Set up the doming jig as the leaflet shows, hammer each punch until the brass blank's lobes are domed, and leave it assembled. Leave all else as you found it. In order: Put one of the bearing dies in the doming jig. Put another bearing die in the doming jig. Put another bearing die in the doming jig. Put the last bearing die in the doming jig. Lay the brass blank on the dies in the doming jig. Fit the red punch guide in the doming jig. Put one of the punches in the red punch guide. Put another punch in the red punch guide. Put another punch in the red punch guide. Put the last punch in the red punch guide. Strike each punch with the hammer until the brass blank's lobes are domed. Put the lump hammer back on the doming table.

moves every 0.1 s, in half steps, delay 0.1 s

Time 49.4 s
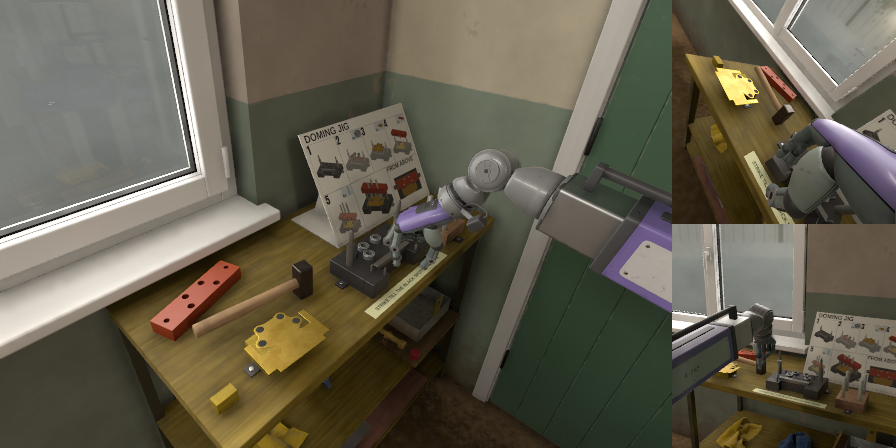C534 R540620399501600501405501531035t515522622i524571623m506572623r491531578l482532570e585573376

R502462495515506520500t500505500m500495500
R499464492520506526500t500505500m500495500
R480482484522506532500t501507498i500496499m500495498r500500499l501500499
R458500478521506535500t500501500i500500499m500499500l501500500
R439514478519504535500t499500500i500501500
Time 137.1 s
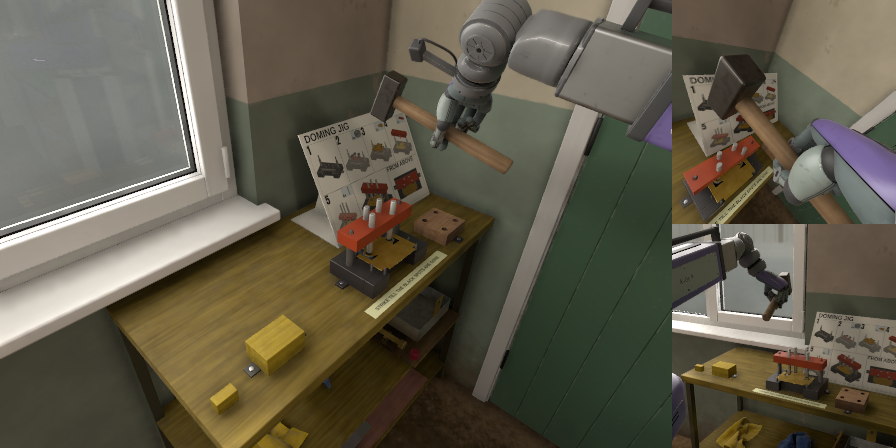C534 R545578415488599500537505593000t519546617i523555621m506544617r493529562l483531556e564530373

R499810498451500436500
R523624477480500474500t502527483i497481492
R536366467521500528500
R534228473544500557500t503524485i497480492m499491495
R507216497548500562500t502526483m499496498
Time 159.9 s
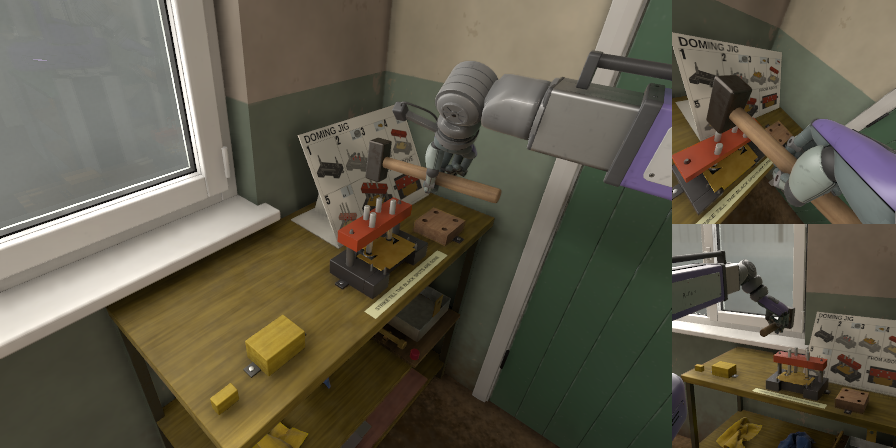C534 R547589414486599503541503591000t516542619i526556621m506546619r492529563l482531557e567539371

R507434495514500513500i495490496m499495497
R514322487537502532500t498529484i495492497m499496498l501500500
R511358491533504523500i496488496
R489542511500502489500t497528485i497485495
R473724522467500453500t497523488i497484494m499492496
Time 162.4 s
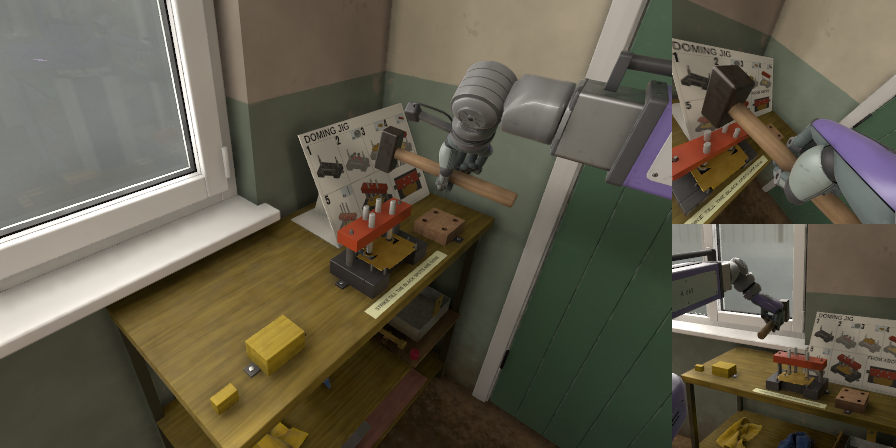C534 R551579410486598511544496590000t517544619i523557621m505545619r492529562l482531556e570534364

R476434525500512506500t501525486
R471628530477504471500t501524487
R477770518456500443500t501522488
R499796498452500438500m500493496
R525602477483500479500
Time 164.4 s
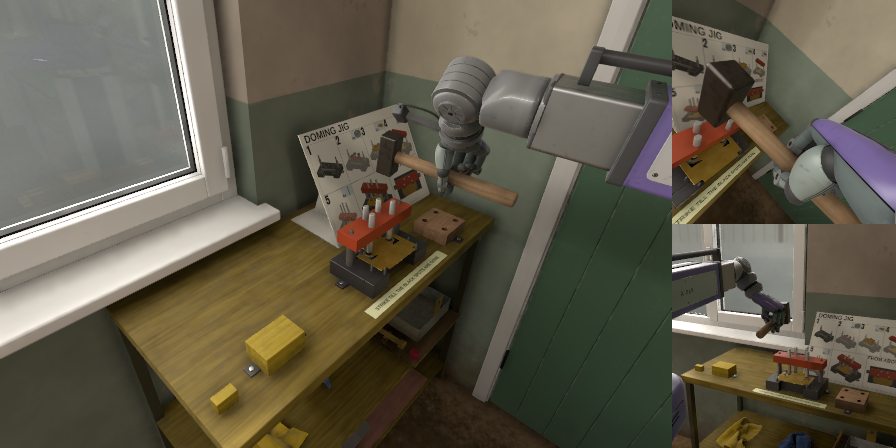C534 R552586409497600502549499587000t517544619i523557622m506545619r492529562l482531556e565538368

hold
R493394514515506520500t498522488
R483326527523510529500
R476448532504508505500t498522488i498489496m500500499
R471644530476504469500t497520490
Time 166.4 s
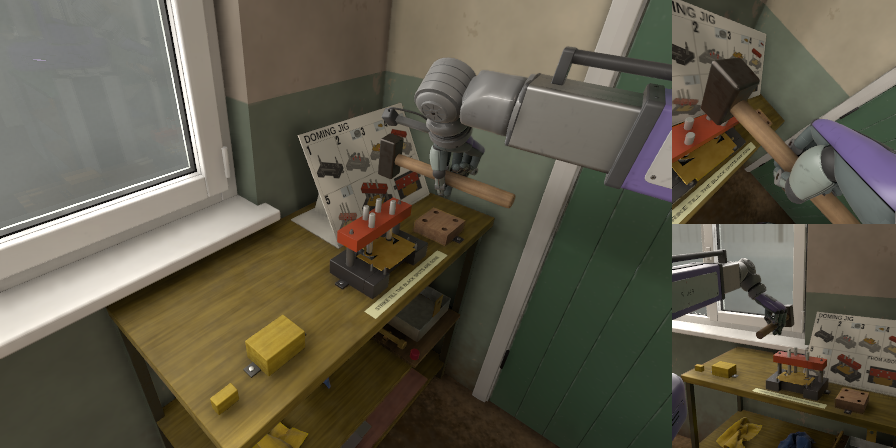C534 R552573411493600506553499585000t516544619i522556621m504544619r492529562l482531556e564528369

R465530530497500497500t497520490m501495497
R468704527469500457500
R487802510451500436500i498491497m500494497
R514710487466500456500m501492495
R534470473505500507500
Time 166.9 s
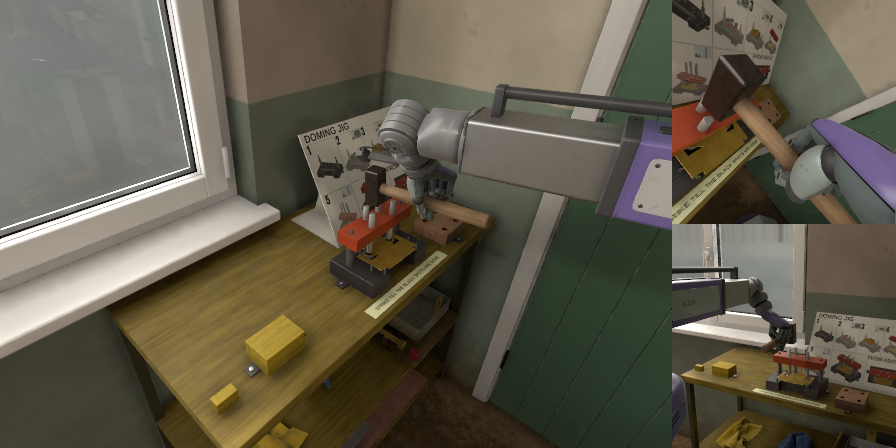C534 R548612415520597485553502585000t515546619i522555621m504546620r492529562l482531556e549552380

R542292465534500544500t497517491
R533328475529500538500t497519490i499489496m500494497
R510434492t496519490i499487495m500496498
Ri499490496m500497498
R499496503502500504500i498489496m500498499
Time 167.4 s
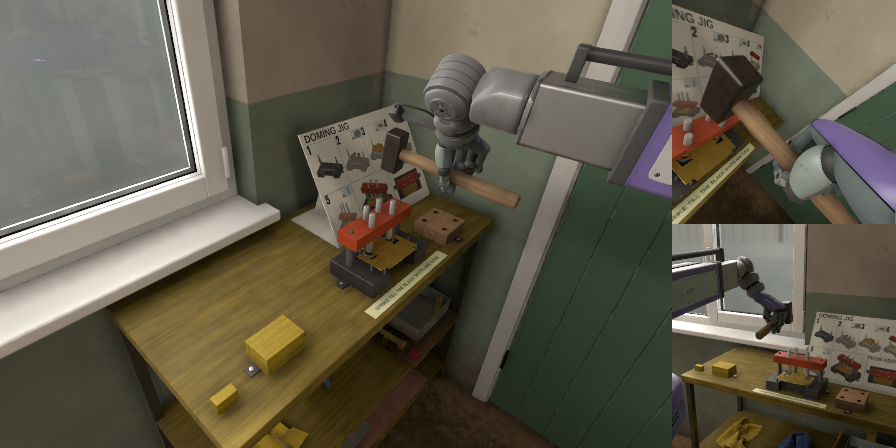C534 R553586410502600499553500585000t516545619i523555621m505545620r492529562l482531556e561538370

Rm500496498
Rt495519490m500497499
R503490501m499498499
R508478510504500505500t494518491i498490497m499499500
R513464521506500508500t494517491m500499499
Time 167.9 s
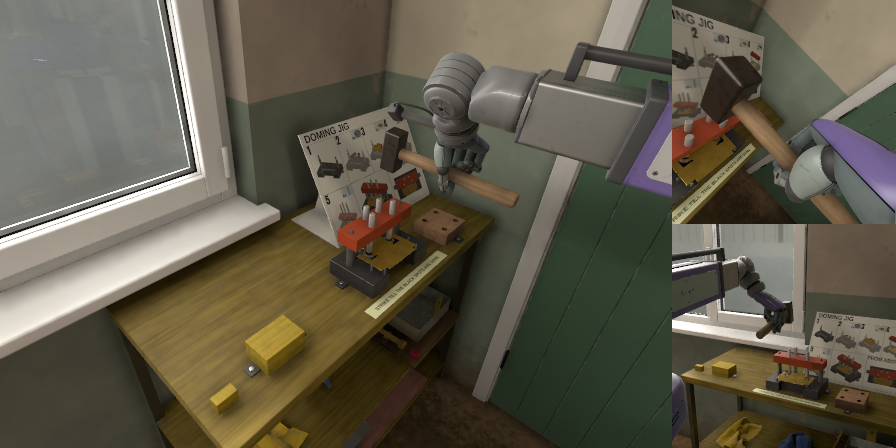C534 R553585411501600500553500585000t516545619i523556621m505545620r492529562l482531556e562536371

R520446533508500510500m500497498
R526432541509500511500
R529424544511500515500t494517491m500499499
R530422546513500514500t494517492
R530422546513500514500
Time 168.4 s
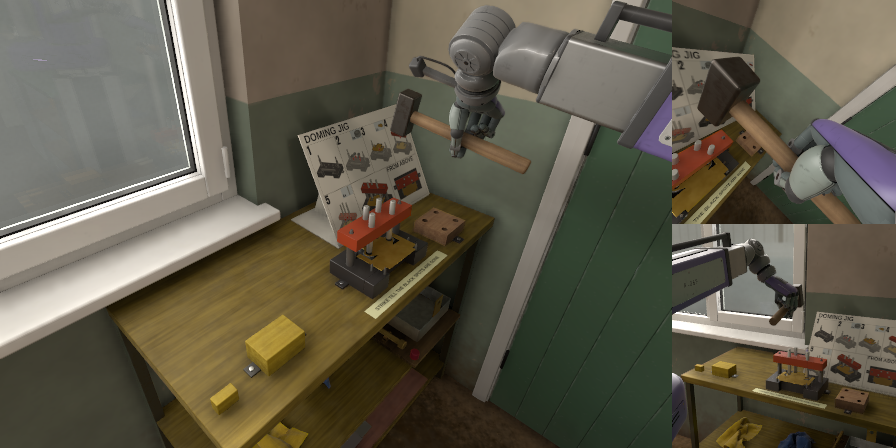C534 R559568422492599506553499585000t516545619i523556622m506545620r492529562l482531556e571524377

R523454545508500508500
R499570539489500483500
R478696529467500458500
R483792511453500440500
R507774491456500443500
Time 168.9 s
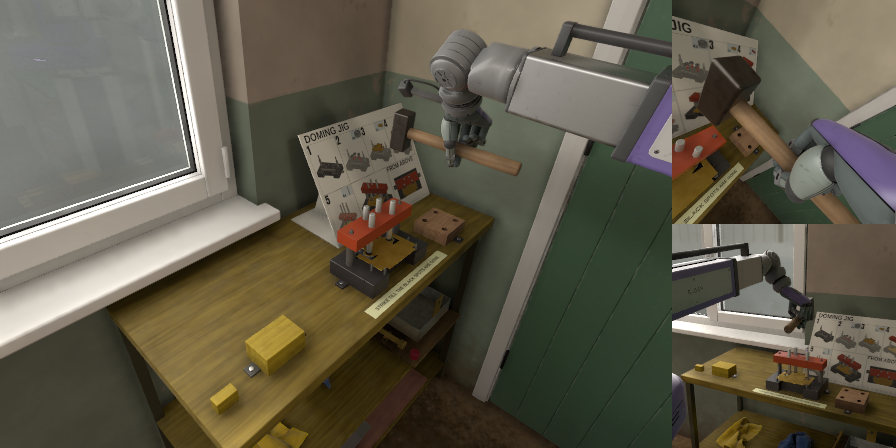C534 R560599430516598488553502585000t516544620i523556621m506545620r492529562l482531556e559547393

R530556474491500489500
R538314467530500541500t494516492i498492497
R527220478547500560500t494516492i498491497m499495498
R497236503546500559500t494518491m500499500
R473406524518500523500
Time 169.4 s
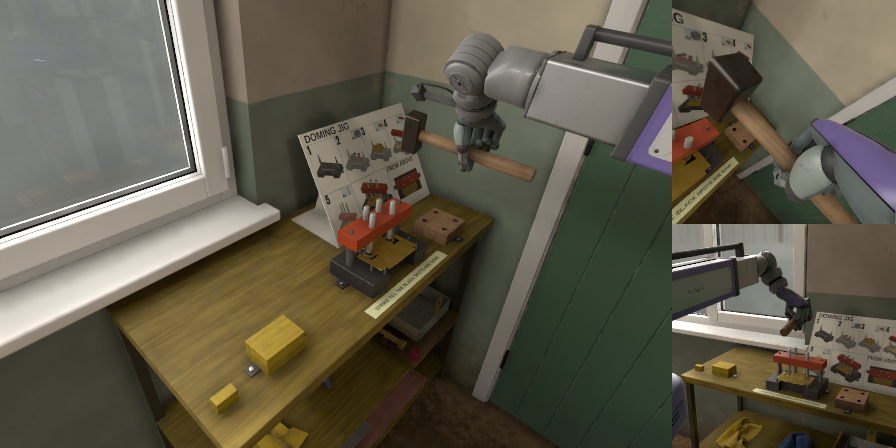C534 R564569426495600505553499585000t516544620i523555621m506545620r492529562l482531556e573524381

R466606532483500479500
R474756522459500448500
R498806501449500435500
R523622477480500474500
R536370467521500528500
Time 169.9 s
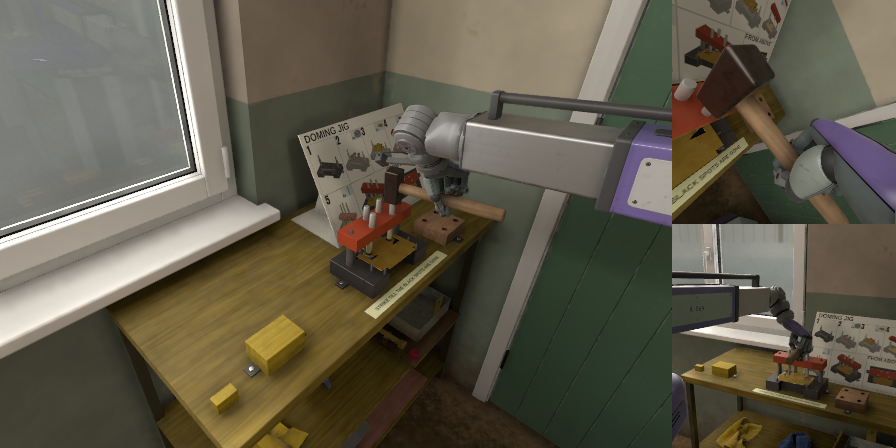C534 R562614428527594480553503585000t516546619i523554621m506546621r492529563l482531557e556561396

R534230473544500557500t493517492m499496498
R506224498547500560500t493519490m500499500
R478348520
R468546531494500492500m500498499
R471718525464500456500
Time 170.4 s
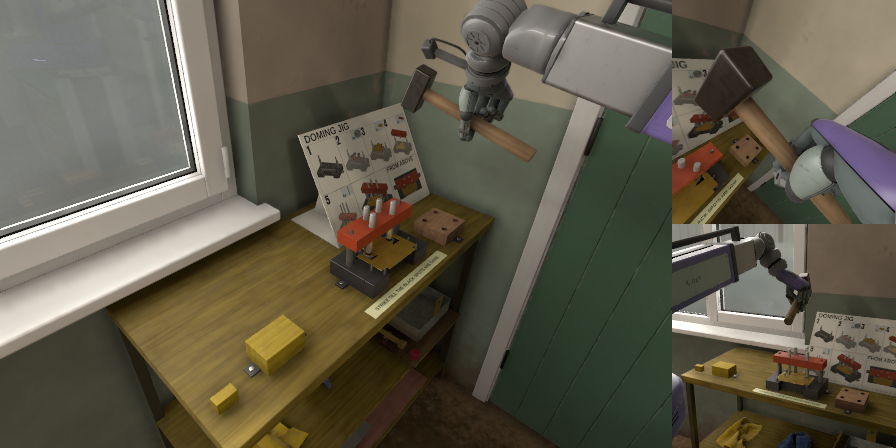C534 R561574429498600502553499585000t516544620i522554621m506545620r492529563l482531557e569528386

R492808506449500437500
R517690484
R533438471510500513500
R540284466534500544500t494519490i499494498
R529338477527500534500
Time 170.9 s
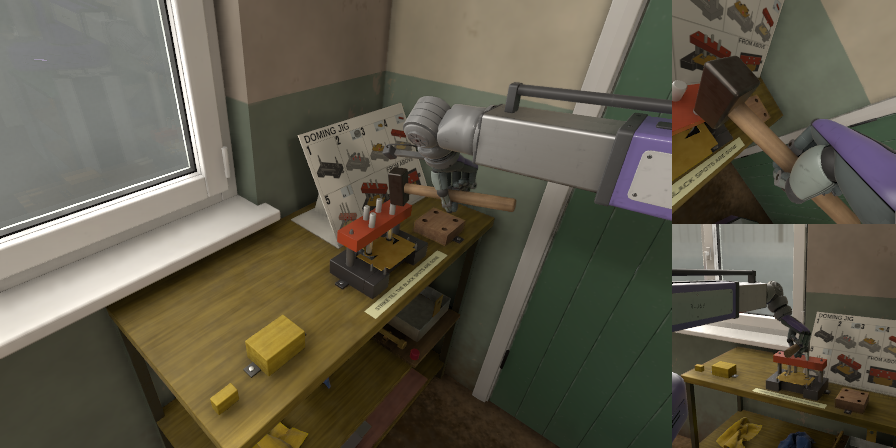C534 R565593425513599490553501585000t516544620i523555621m506544620r492528562l482531556e566542387

R508444492511500515500t493520490i499491497m500499500
hold
hold
R490392513516506522500
R478324525525510533500t494519491i498492497m499500500
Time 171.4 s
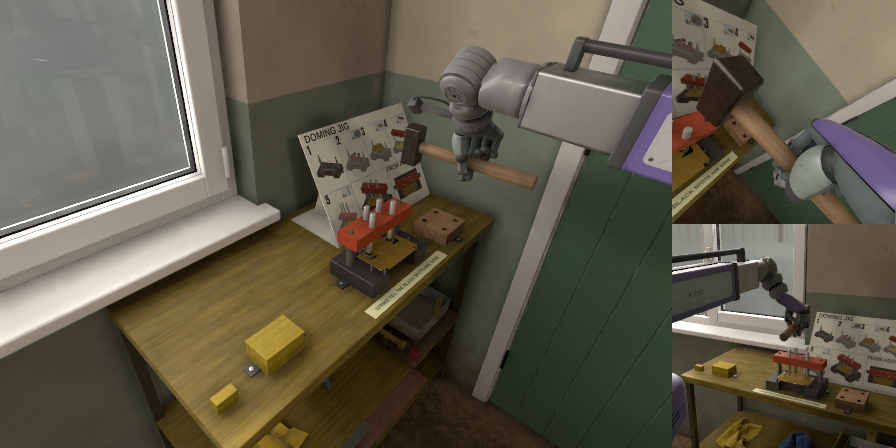C534 R565579426503600497554501584000t516543620i523555621m506544620r492528561l482531556e570531384

R470448532506508508500t494519491i498492497m500501500
R466646532476502469500t494518491m500500499
R480784515456500443500i499493498m500497498
R509788490453500440500t494516492
R531580472487500484500m499498499
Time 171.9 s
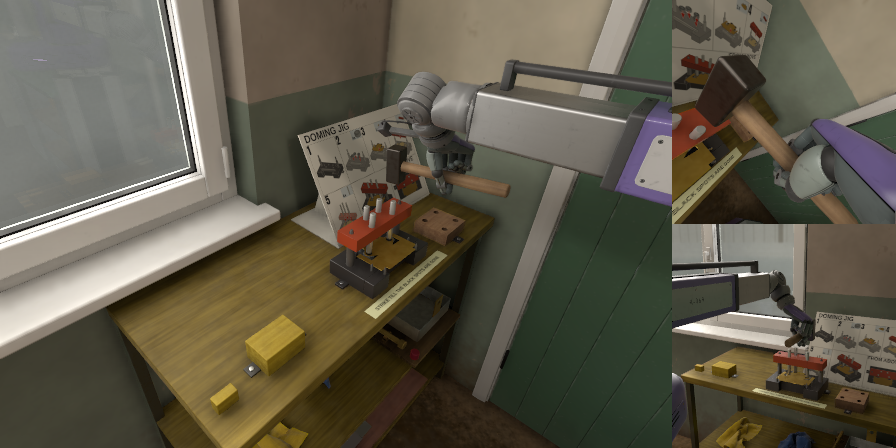C534 R561614429529593477558502582000t516545620i523555621m506545621r492529563l482531556e552561399

R542338465526500535500t502516493i499495498m499495497
R532228473544500557500m499494497
R501224502547500560500i499493498m500497499
R471364525525500533500t499516492i499491497
R461568536491500489500
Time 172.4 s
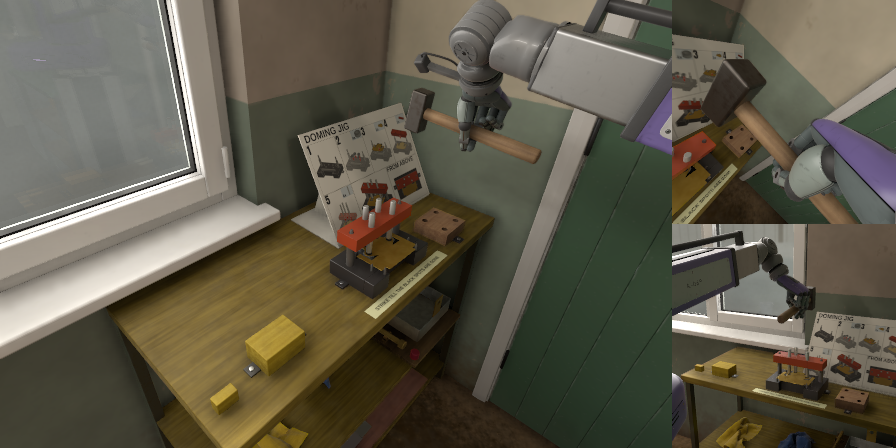C534 R563567428496600502557501582000t518545620i524556621m507545621r492529563l482531556e570522385

R470738526462500451500m499496497
R494816502450500434500i498494498m498495497
R523676477472500464500
R538420467511498517500t498514494
R539250468540498553500t499511495i499491497
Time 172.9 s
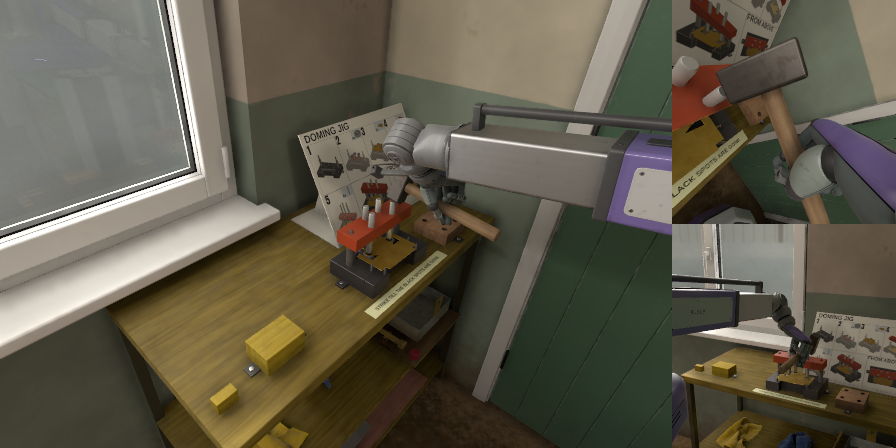C534 R564606427524595480557503582000t517545620i523557622m504542619r492529562l482531556e558554395

R513220490547500560500t499515493m501498499
R481292517537500547500m501500500
R462490533504500505500i498493498
R462678533474500463500t498516493
R484796513454500437500
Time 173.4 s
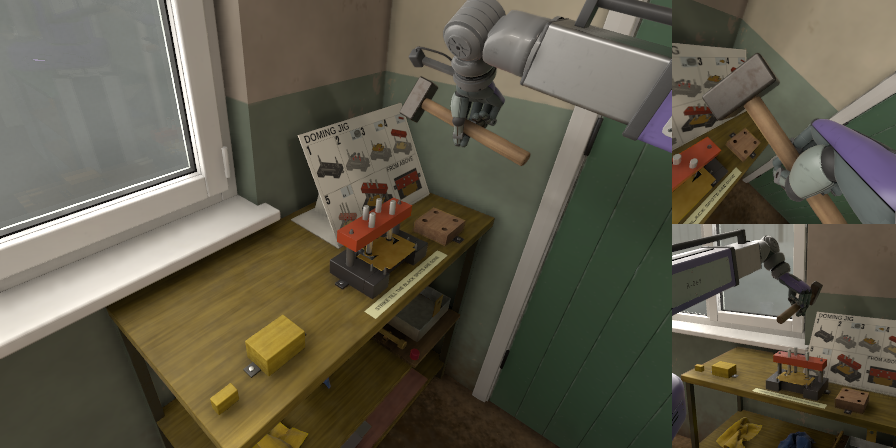C534 R560585430508599493557502582000t517545620i523557622m505543620r492529562l482531556e562535392

R514756487460500445500
R533526471496500495500i499490497m500499500
R539308464530498541500
R523220477545498559500
R493236505546500557500
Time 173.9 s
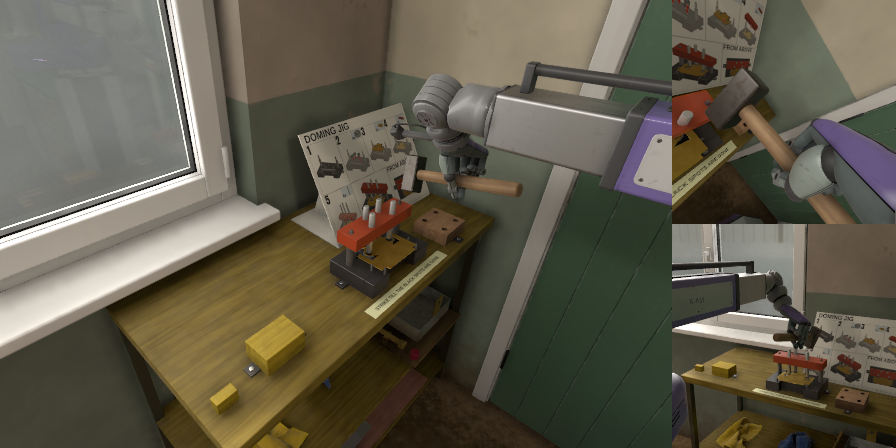C534 R565583425507599493557502582000t517543621i524557622m506542620r492529562l482531556e567534387

R470400528518500523500t497518492i498492498m500499499
R463606535484500478500
R474758522460500445500
R502802495451500436500
R528624473480500474500
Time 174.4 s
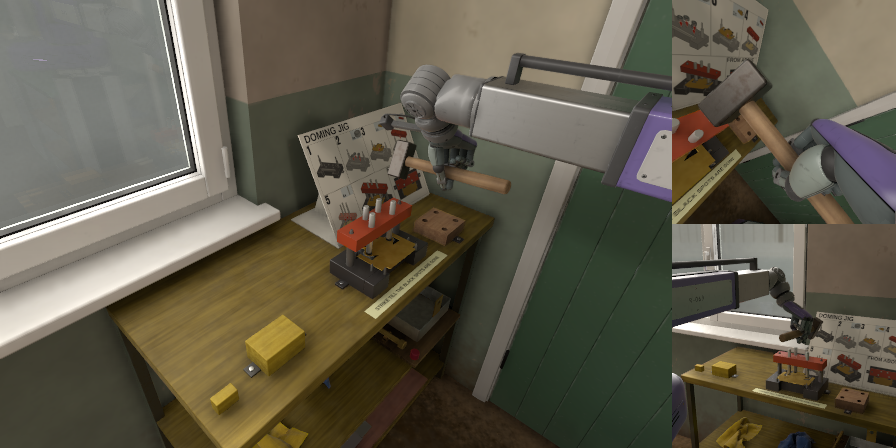C534 R561612430528593478558502582000t518545621i523557622m506544620r492529562l482531556e552560399

R540376466520498526500
R539282464535496546500t494515493m499495497
R525364477523498529500t496517492i498490497m499499499
R506454493
R499492503
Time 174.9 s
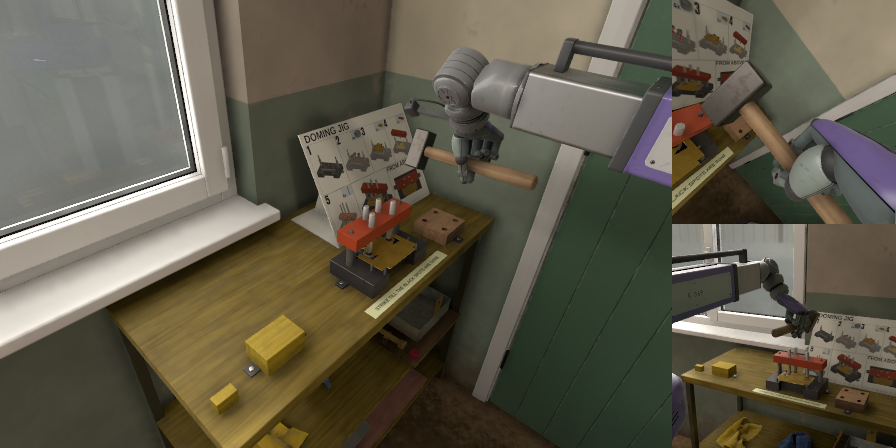C534 R567588424511599491557501582000t517543621i523557622m505542619r492529562l482531556e567538387

hold
R499468503514496503500t498524487i498488496m500497498
R490416507537488506500t498525486i498487496
R482376510558482508500t498526486
R481364510564480508500
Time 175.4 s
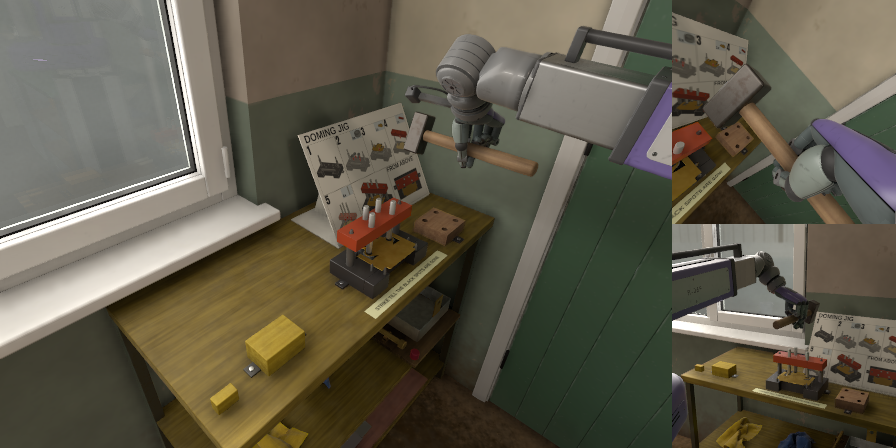C534 R565577426510599507552489585000t517544620i522557622m505542619r492529562l482531556e567534383

R477432516547482498500
R469584528506490474500
R472728527471498452500
R490814507451500436500
R517714480464500456500
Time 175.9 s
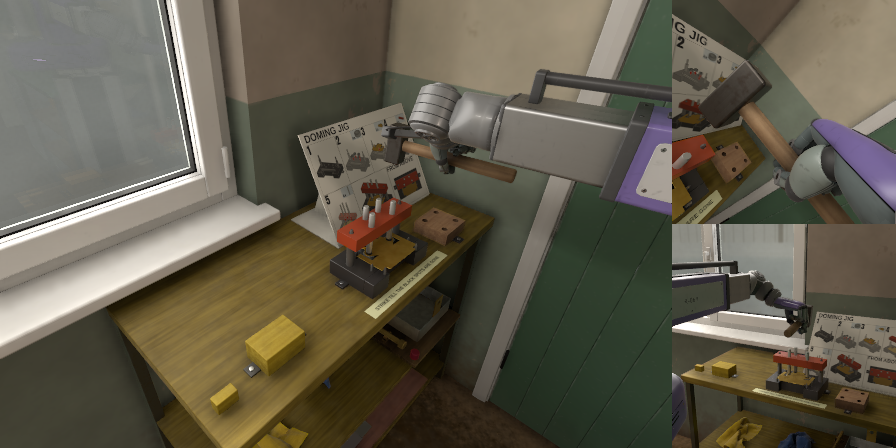C534 R559605432537592513535473590000t516544620i522555621m505542619r492529562l482531556e554562383

R535462464505500511500
R537264465535500552500
R517200489547500565500t499528485i499492497m500498499
R489284515535500548500
R469486535504500505500
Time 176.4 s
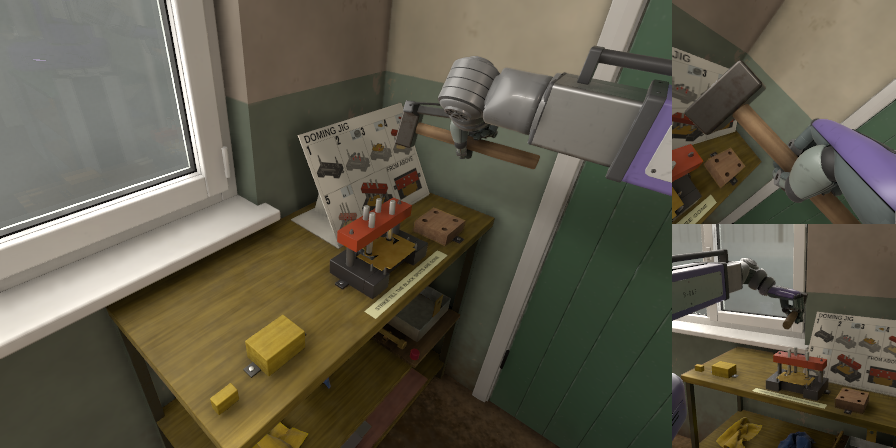C534 R563570427513594530542467585000t516544620i522555621m505542619r492529563l482531556e567538373

R467676536474500463500
R484796513453500440500t499524487i498489496m500495497
R509752485459500448500
R531518465497500497500
R540304461530500541500t502523488m498492495
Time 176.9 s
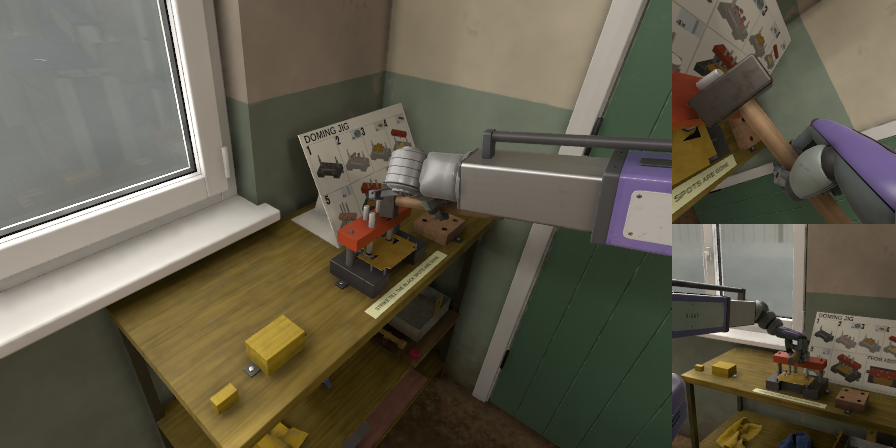C534 R561615430544590508533476591000t517545620i522555621m506544620r492529563l482531556e553569384

R535314470529500542500
R514420487
R498488501504500505500
R499494503
hold
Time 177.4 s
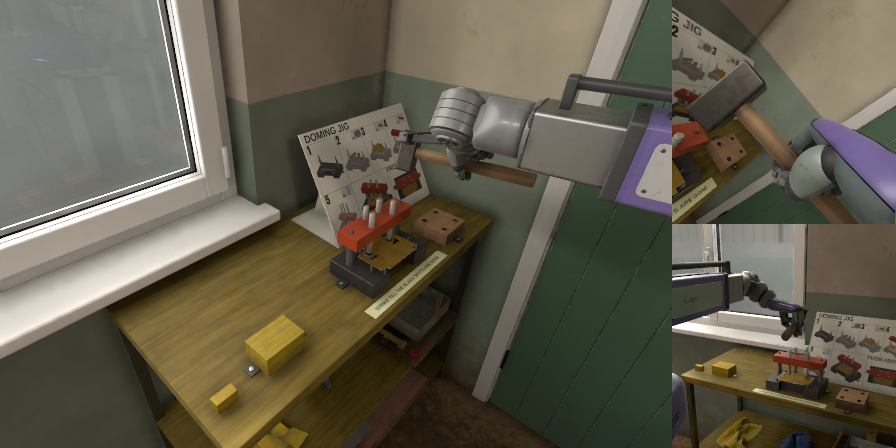C534 R565587425525594522538470587000t517545620i522555621m506543620r492529562l482531556e566547373

R500496496
R487506484
R470518469503500501500
R451532451
R442542440502500499500
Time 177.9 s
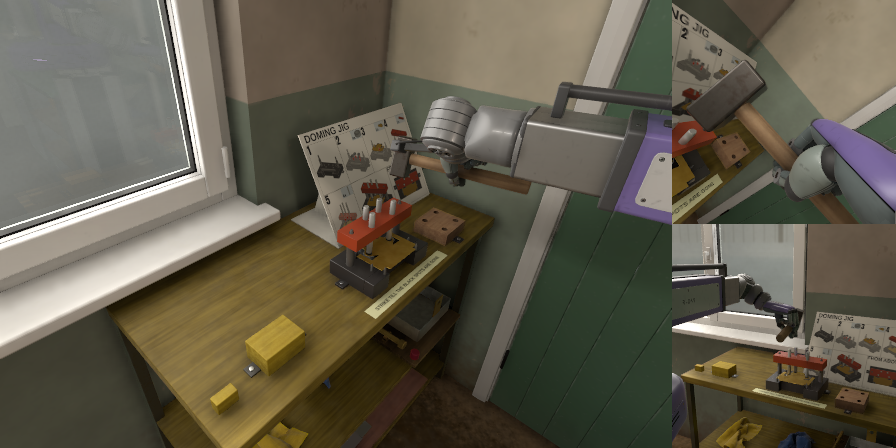C534 R559591419526594523538469587000t518545620i522555621m506543620r492529562l482531556e560551368

R439550437504498498500
R439556439504498498500t500524487i499489496m499493495
R443562442502500499500
R444566443502500499500
R450570447501500497500
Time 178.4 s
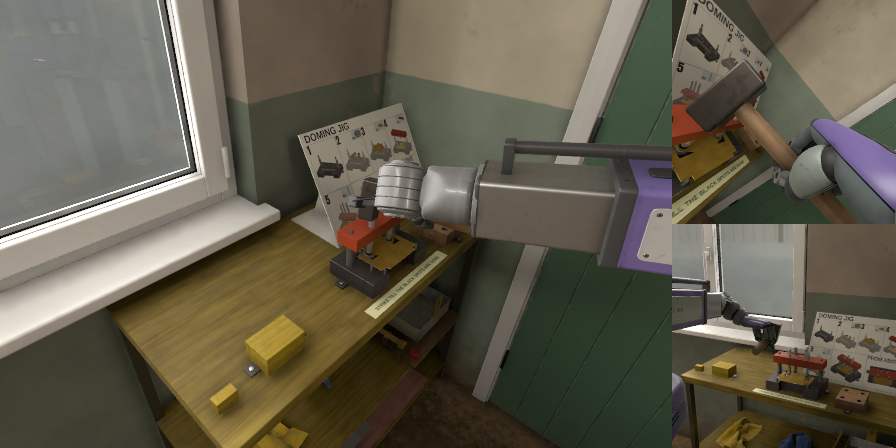C534 R543608404530592525536465586000t517545620i523555621m505543619r492529562l482531556e544566355

R454576452501500497500
R459582459504500498500
R465584463504498498500
R472588470502498499500
R481586480502500499500
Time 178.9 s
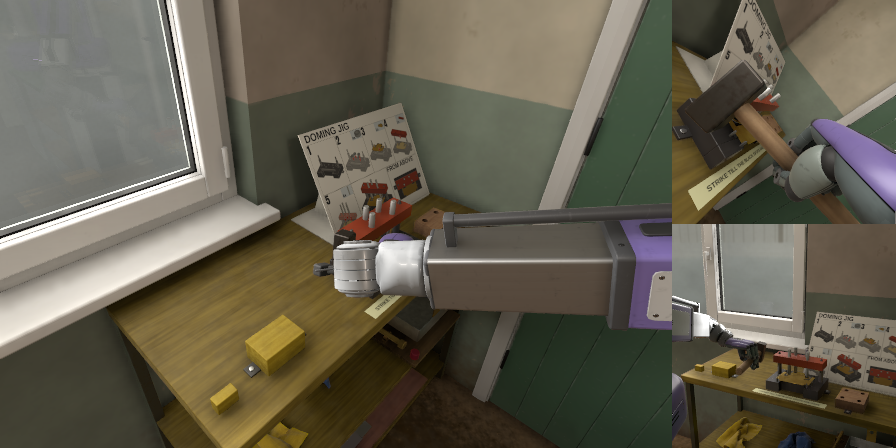C534 R533631393535590528533461586000t517545620i523554621m505543619r492529562l482531556e532588346

R488566488502500499500
R495542493
R501516497501500502500
Rt500524487m499494496
R503496501
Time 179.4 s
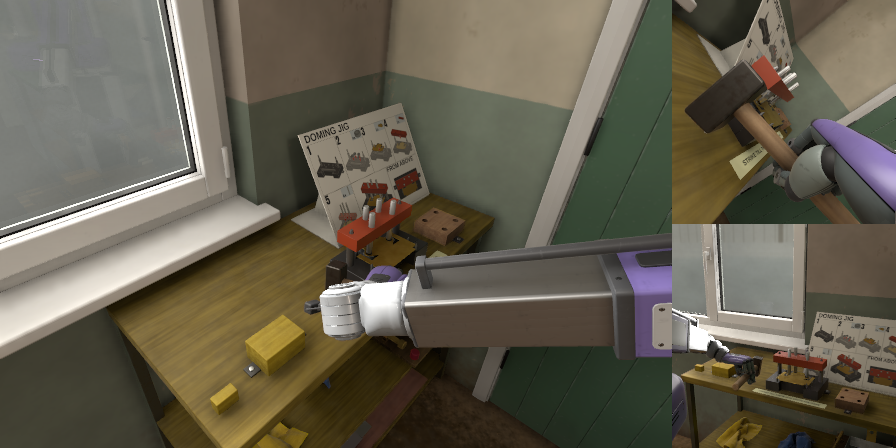C534 R531642391537588529532459585000t517545620i523555621m505543619r492529562l482531556e529598345

hold
R500496500500500506500
Rm499495497
R502500499
R503510501
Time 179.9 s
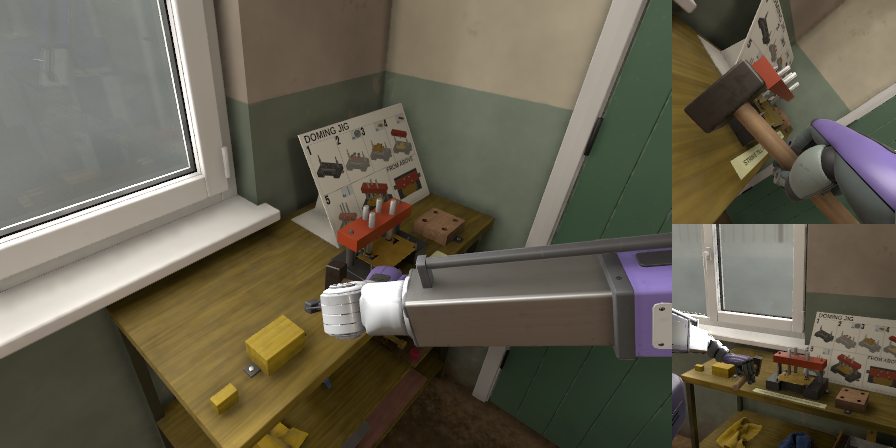C534 R531642391536589528533460585000t517545620i523555621m506543619r492529563l482531556e530598345

R503516501503502501500
R502518499
R502516499502502504500
R502516499
R503510501502502504500
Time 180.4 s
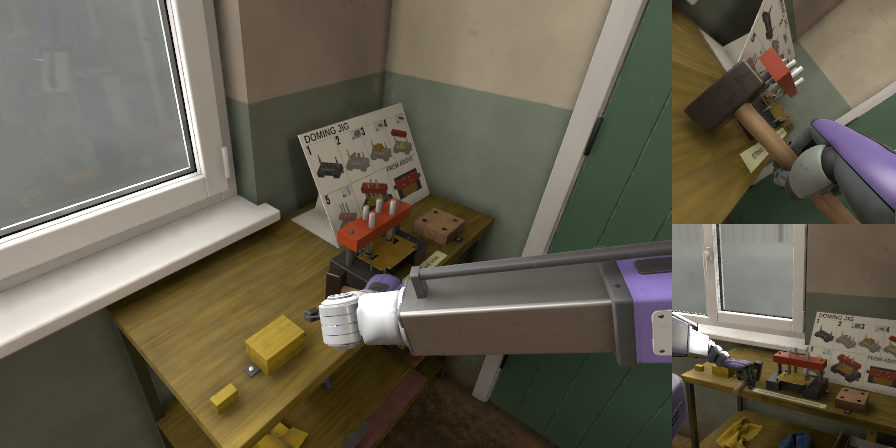C534 R531648392536589528534459585000t517545620i523555621m505543620r492529563l482531556e529604345

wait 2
R502496499
hold
R502498499500500500500t499512494i499495498m500497498l501500500
Rt500499500i500499500m500499500l500500501
Ri500501500m500501500l500500501
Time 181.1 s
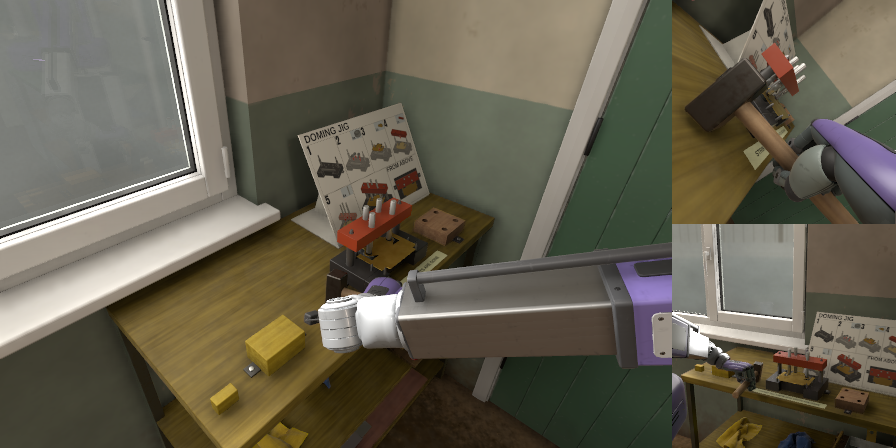C534 R531649391537588528534459584000t518544620i523555621m506543620r492529562l482531556e528605345

Rl501500500
Rt499500500i500501500m500502500l501500500
Rm500503500
Rt499496500i500504501m500507501r500500501l500500501
Rt498489500i500510500m501519502r500499506l501500505
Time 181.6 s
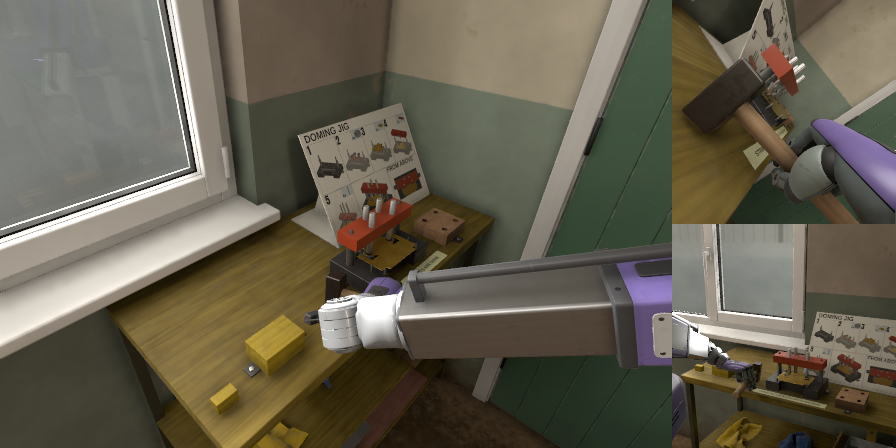C534 R531649391537588529534459584000t518541621i524558622m506546619r492529563l481531556e529605345

Rt497482501i500517501m501522503r500502511l501501509
Rt497478500m500520502r500502511l501500508
Rt497478499i500511500m500515501r500502509l500501507
Rt498483498m500509501l500502504
Rt499495500i500501500r499501503l500501505
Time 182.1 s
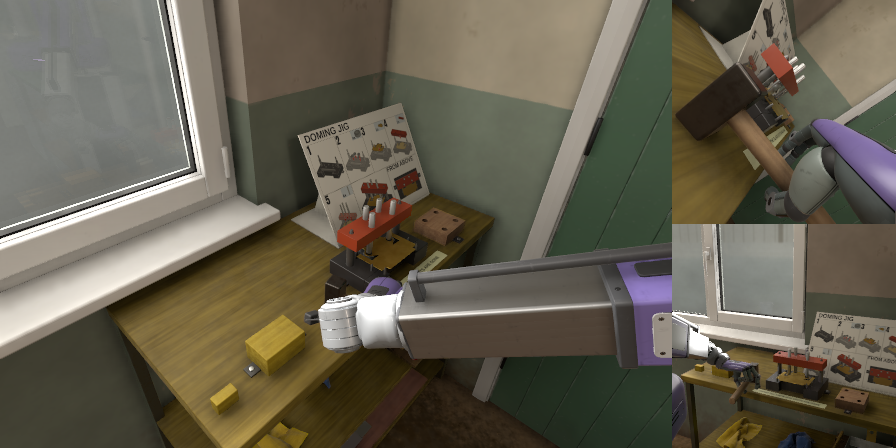C534 R531649391537589529534459584048t514512621i524576623m506574622r492530576l482532567e529604345

Rt501507500
Rt501511501l500500502
Ri500499500
Rt501503501l500501501
hold
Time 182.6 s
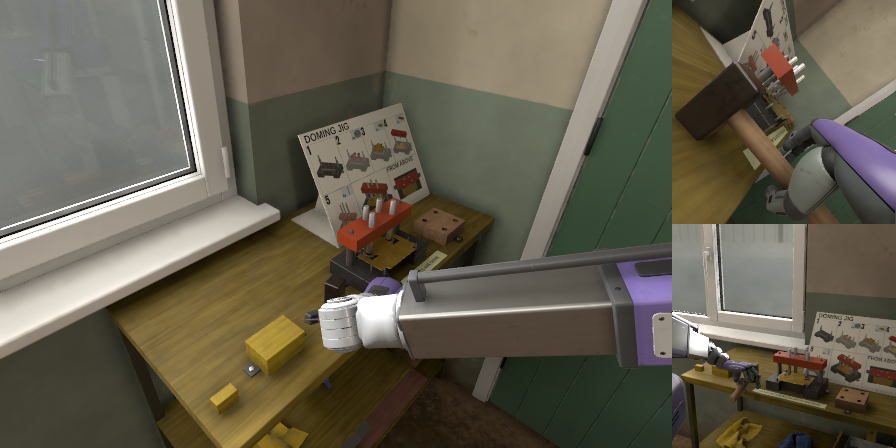C534 R531649391537589528534459584040t515520621i524575623m506575623r491531578l482532570e529604345

hold
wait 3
R503496497495498504500
R503492492490496508500
R505492487485494515500
R506494484482490519500
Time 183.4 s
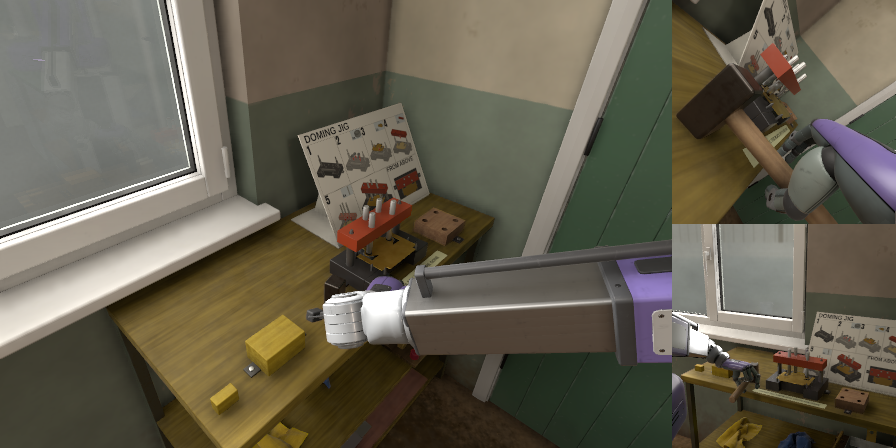C534 R531648390531592524534466588040t515520622i524575623m506575623r491531578l481533570e532600345

R506498482479490522500
R506504482479490522500
R506508484482490519500
R505510487485492515500
R503508492489496511500
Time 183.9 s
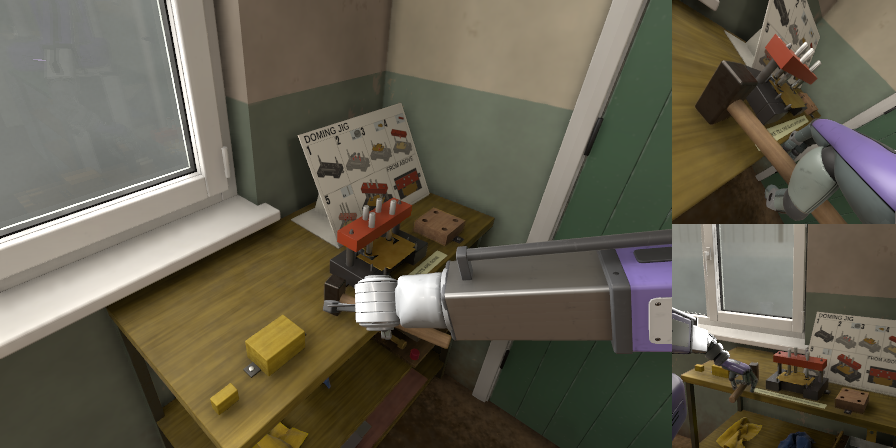C534 R532649385514599510531486594040t515520622i524575623m506575623r491531578l481533570e541594345

R503504497494498507500
hold
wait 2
Rt500503500i500498500m500496500
Rt500505500i500496500m500495500
Rm500495500
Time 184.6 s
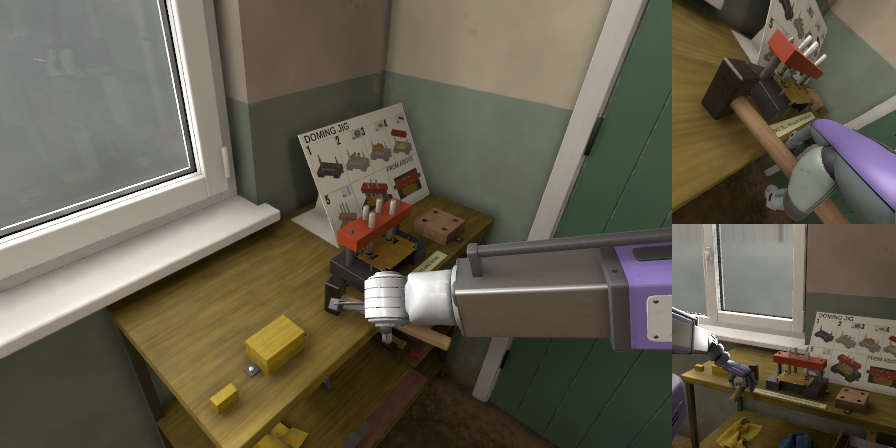C534 R532650384509599507530491595038t515521622i524574623m506573623r491531578l481533570e544593345

Rt500505500i500496500m500495500
Rt500504500i500496500m500495500
Rt500504500m500495500
Rt500505500i500496500m500495500
Rt500505500i500496500m500495500
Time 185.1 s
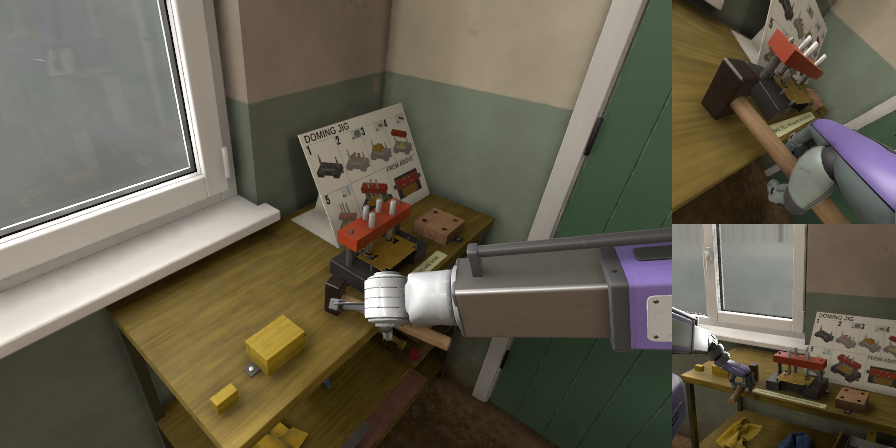C534 R532650384509599507530491595025t515527622i524569623m506566623r491531578l481533570e544593345

Rt500505500i500496500m500495500
Rt500505500i500496500m500495500
Rt499505500i500496500m500495500
Rt499504500i500496500m500495500
Rt500504500i500495499m500495500
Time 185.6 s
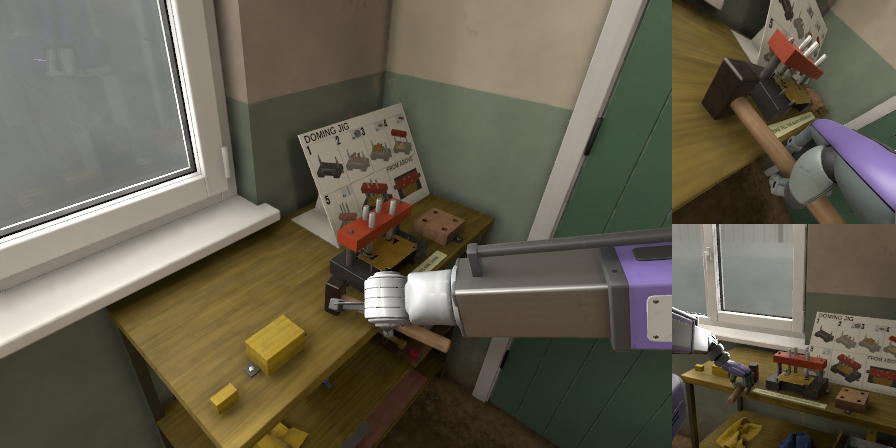C534 R532650384509599507530491595010t515535622i524563623m506558623r491531578l481533570e544593345

Rt500500499i500501500m500495500
Rt501509496i499495499m500497498l501500500
Rt503524489i498488497m499490494r500499496l501499497
Rt505535480i497479493m498484489l502499496
Rt505534479i496477492m498485490r501499496
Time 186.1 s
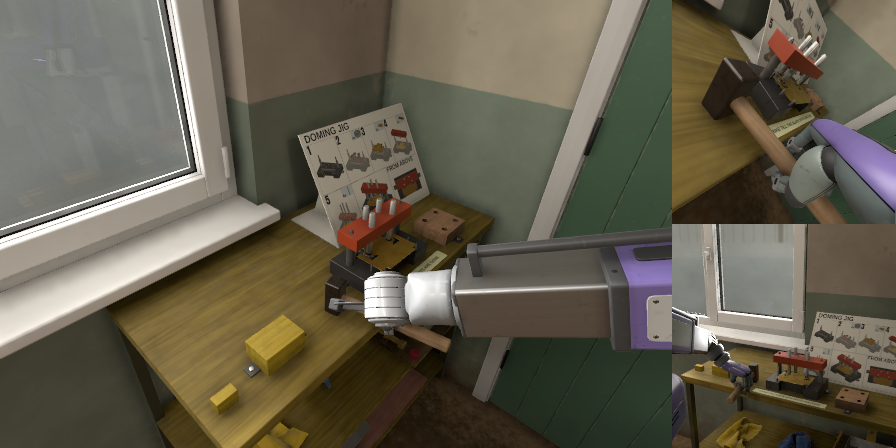C534 R532650384509599507530491595000t516540620i524561623m506549620r491531576l482532568e544593345

Ri496477491m499488492r500499496l502500496
Rt504531481r500499496l502500496
Rr500499496
Rr500499496l501499496
hold
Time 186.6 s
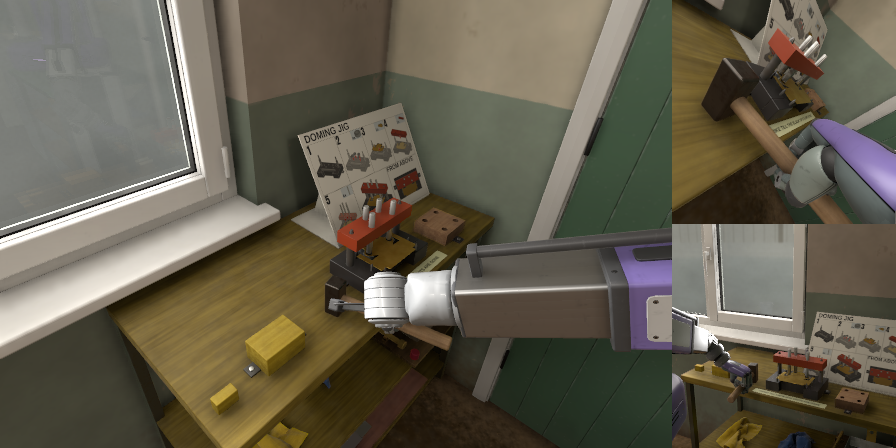C534 R532651384510599507530491595000t515542619i517557621m505547619r492529570l484531561e544593345

Rt505531482r500499496l500499496
hold
R501498502r500500496l500500498
hold
Rt504530482i502480492r500500496
R503498501
hold
R500494500i495484494l501501500
